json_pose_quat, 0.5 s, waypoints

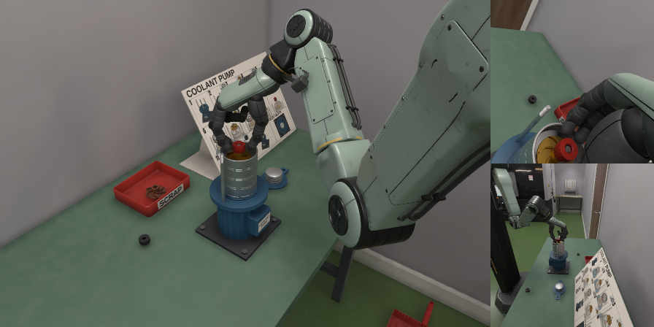R 517 -186 260, 1 0 -100, 83 56 0, 35, tips 19 29 148, 31 83 150, 8 83 150, -14 48 80. Camera 85 327 678, 51 -63 -58, -77 -63 1
{"arm": {"position": [0.517, -0.186, 0.260], "rotation": [0.002, 0.471, 0.882, 0.002], "gripper": 0.035, "thumb": [0.019, 0.029, 0.148], "index": [0.031, 0.083, 0.150], "middle": [0.008, 0.083, 0.150], "ring": [-0.014, 0.048, 0.080]}}

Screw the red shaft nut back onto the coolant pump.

{"arm": {"position": [0.517, -0.186, 0.258], "rotation": [0.001, 0.472, 0.882, 0.002], "gripper": 0.022, "thumb": [0.019, 0.035, 0.148], "index": [0.031, 0.075, 0.150], "middle": [0.008, 0.074, 0.150], "ring": [-0.014, 0.049, 0.080]}}
